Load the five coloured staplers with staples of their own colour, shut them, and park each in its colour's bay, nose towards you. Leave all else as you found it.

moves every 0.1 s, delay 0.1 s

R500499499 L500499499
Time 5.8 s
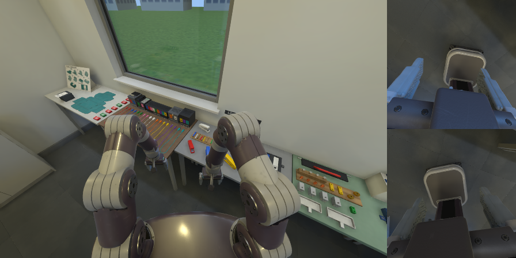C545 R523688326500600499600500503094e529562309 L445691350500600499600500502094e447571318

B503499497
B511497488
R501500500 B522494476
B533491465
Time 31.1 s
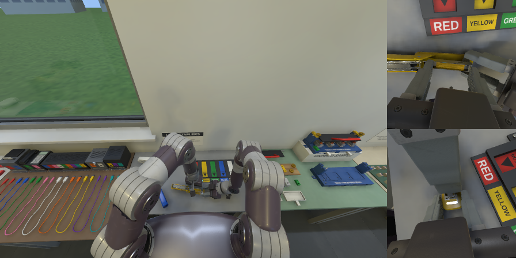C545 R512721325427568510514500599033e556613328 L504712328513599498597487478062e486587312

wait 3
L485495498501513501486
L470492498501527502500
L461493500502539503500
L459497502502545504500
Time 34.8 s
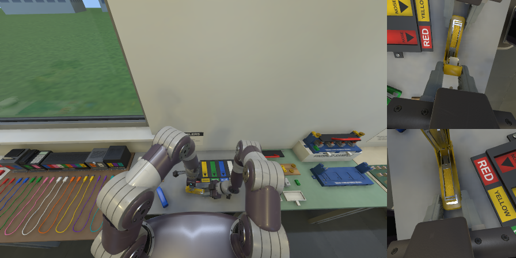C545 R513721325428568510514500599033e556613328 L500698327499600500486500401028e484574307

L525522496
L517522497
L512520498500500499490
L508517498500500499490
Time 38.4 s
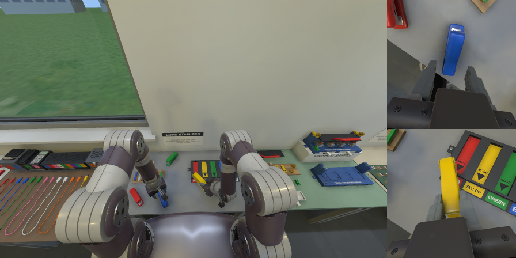C545 R515699331464577553583500556028e535587317 L451701316500600500585500553051e451574306

R515496507498540500500 Le500502491
R514496506499534500500 Le500502491
R508497502500521500500 Le500502491
R502499500 Le500502491
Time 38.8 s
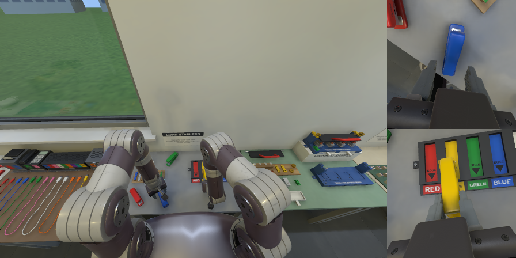C545 R522697334496579562600500506028e518584310 L451701316500600500584500554051e451574306

R500500499500501501500 Le500502491
Le500502491
Le500502491
Le500502491
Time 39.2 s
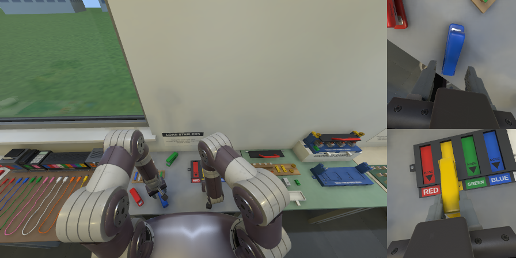C545 R522698334498579561600500503028e516584309 L451701316500600500584500554051e451574306

Le500502491
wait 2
R500502512 L494504509
R499506525 L488510518
R499510536500500499500 L486518522
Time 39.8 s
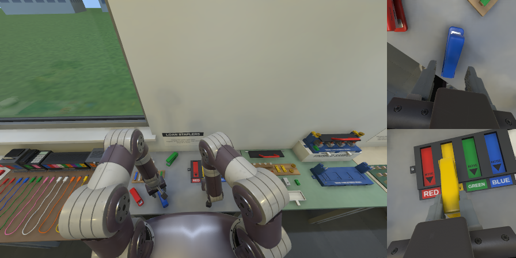C545 R522699338497579562600500504028e517584311 L449702319500600500584500554051e450575308

R499512540 L488523519
R499512537500500499500 L493523511
R499511531 L497519503
R500511522 L500510499
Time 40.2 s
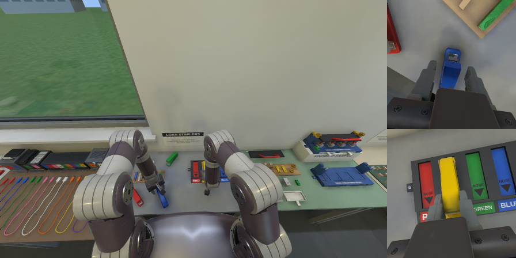C545 R521705353499579561600499503028e522588316 L446712325501600500584500554051e446584314

R500511514 L501503498500500500460
R500510507500500500500 L501499499500500500460
R500507503 L500499499500500500466
R501504502501500500500
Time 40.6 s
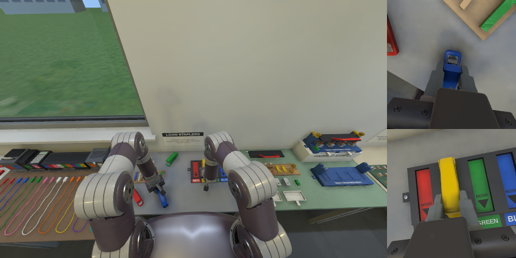C545 R521710359499580561600499503028e522593321 L445714325500600500584500554028e446587315

R500501502502500500500
R500502500504500500500
R500503498507500500500
hold
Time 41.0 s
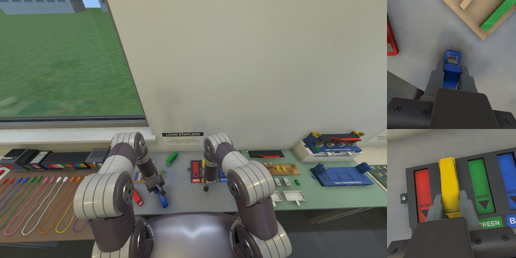C545 R521711359499577563600499503028e522596321 L445714325500600500584500554027e446587315

L501498499
R500499500501500501500 L501492499
R500499500 L500485499
L500479499
